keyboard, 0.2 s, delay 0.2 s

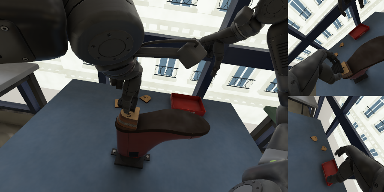R 224 187 434, 0 100 0, -59 0 81, 79, tips 15 -1 124, 24 90 125, 6 95 125, -10 40 66, -21 39 60. L -12 220 253, -1 100 0, -13 0 -99, 39, tips 14 -22 124, 24 -77 125, 6 -75 125, -10 -43 55, -22 -42 51. Base. Camera 482, 7 62 79, 99 -11 0

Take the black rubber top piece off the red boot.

R> a34 s25 e6 x21 index 0 -1 0 middle 0 1 0 L> a37 f3 w21 e6 x15 thumb 1 3 1 index 0 -1 0 middle 0 -1 1
